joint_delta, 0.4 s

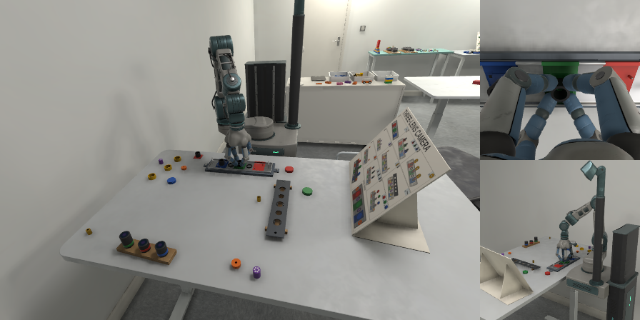R joints 77 -103 -2 137 0 45 -19, 328 -50 38, 0 0 -100, 71 71 0, 19, tips 0 -18 156, 19 0 156, 0 20 156, -19 0 156. Torso joints 580. Base. Camera 1165 188 568, -82 -23 -52, -23 97 -7

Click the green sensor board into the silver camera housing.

R500500500501500499500503t500498500i502500500m500502500r498500500 B500500500
